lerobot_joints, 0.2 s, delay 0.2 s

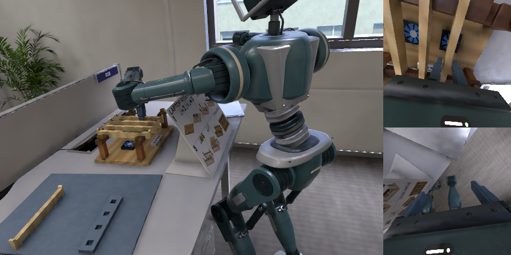R joints 90 43 -79 129 -84 98 -93, 327 -133 209, 0 0 -100, 0 -100 0, 110. L joints 76 54 -77 87 82 -91 73, 508 326 117, -1 -1 -100, 66 -75 0, 25. Torso joints 345. Base. Camera -618 766 605, 77 -48 -43, -56 -82 -9
{"right_j1.pos": 89.7, "right_j2.pos": 43.4, "right_j3.pos": -79.5, "right_j4.pos": 129.5, "right_j5.pos": -83.6, "right_j6.pos": 98.1, "right_j7.pos": -93.4, "right_grip.pos": 100, "left_j1.pos": 75.6, "left_j2.pos": 53.9, "left_j3.pos": -77.2, "left_j4.pos": 86.5, "left_j5.pos": 82.1, "left_j6.pos": -90.6, "left_j7.pos": 73.1, "left_grip.pos": 23, "t1.pos": 345.2, "forward.pos": 0.0, "left.pos": 0.0, "turn_left.pos": 0.0}

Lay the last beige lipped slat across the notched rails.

{"right_j1.pos": 89.7, "right_j2.pos": 43.4, "right_j3.pos": -79.5, "right_j4.pos": 129.5, "right_j5.pos": -83.6, "right_j6.pos": 98.1, "right_j7.pos": -93.4, "right_grip.pos": 100, "left_j1.pos": 79.1, "left_j2.pos": 62.7, "left_j3.pos": -75.5, "left_j4.pos": 91.5, "left_j5.pos": 85.9, "left_j6.pos": -93.5, "left_j7.pos": 77.5, "left_grip.pos": 28, "t1.pos": 345.3, "forward.pos": -0.1, "left.pos": 0.0, "turn_left.pos": 0.0}
